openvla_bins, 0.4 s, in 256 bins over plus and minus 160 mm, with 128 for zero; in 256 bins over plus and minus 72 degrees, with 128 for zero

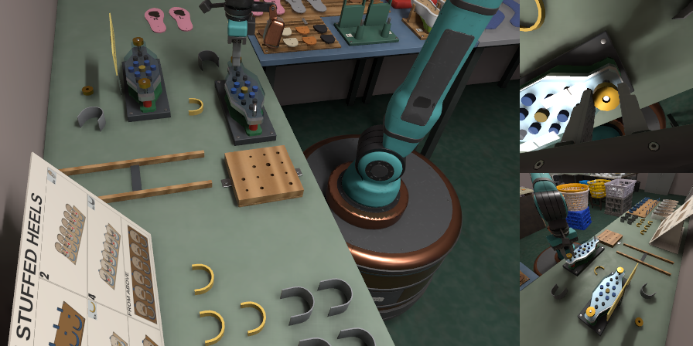R -64 -313 1188, -7 69 72, -2 -73 69, 27. Camera 1512, 7 -69 -72

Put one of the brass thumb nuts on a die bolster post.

128 128 128 128 124 124 98
